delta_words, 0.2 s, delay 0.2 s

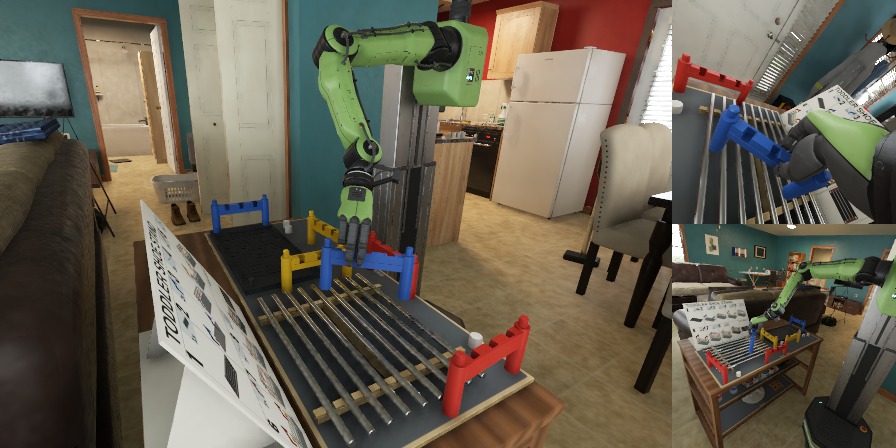R 50 298 639, -6 99 -15, -13 -16 -98, 12, tips 15 38 125, 22 65 126, 2 65 130, -10 40 66. Base. Camera 441, 1 34 94, 100 -3 0

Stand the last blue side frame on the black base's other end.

R left 54 up 5 near 10 tipaway 5 ccw 12 tipright 4 close 12t501526489i500488497m501489497r500500500 B500500500
